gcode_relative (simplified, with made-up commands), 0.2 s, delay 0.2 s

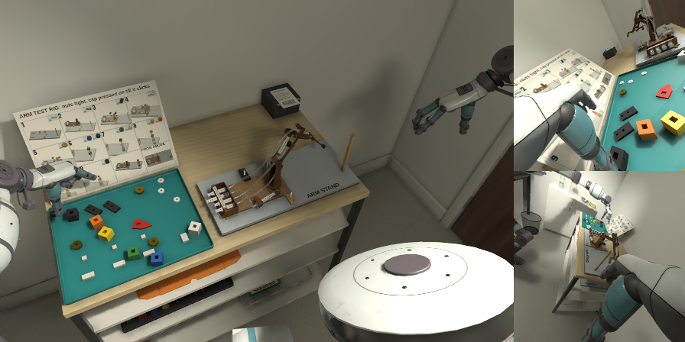R 805 -449 222, 0 1 -100, 9 100 1, 119, tips 21 -14 152, 30 130 154, 6 130 155. L 738 681 78, 14 -11 -98, -79 59 -18, 83, tips 22 12 152, 22 -129 153, 9 -54 93. Base. Camera -36 240 1015, 66 -9 -75, -10 -99 4

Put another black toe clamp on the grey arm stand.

T2 G91 G1 X-4.6 Y-17.2 Z-13.1 A2.0 B2.8 C2.1 S68.9
T2 M100 (thumb) -0.1 -6.0 0.0
T2 M100 (index) 0.0 7.3 1.1
